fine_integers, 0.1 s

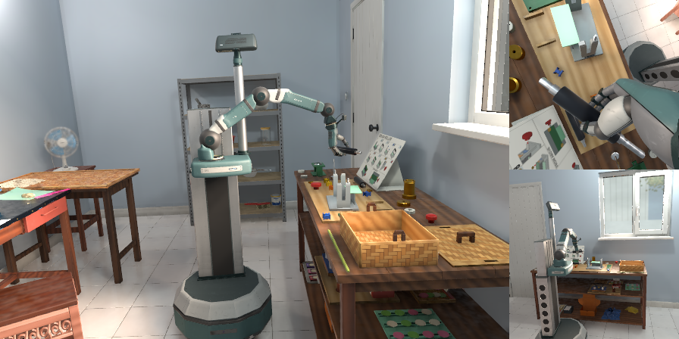R 81 711 230, -19 75 -64, 26 -59 -77, 28, tips 16 25 124, 23 69 125, 6 68 125. Base. Camera 1990 73 543, -98 8 -20, 9 99 -5
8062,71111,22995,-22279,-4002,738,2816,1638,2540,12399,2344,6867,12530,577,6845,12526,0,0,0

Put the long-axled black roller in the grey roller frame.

8075,71044,23128,-22267,-3997,741,1361,1945,6043,10997,2126,4921,11913,541,5008,11780,2,0,-972
